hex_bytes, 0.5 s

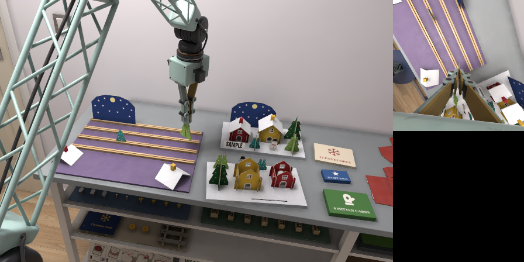R 1 691 1081, -1 100 1, 66 0 75, 1. Camera 857, 3 57 82, 100 -5 0

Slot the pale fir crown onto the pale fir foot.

49683D7477FD801C75FFF
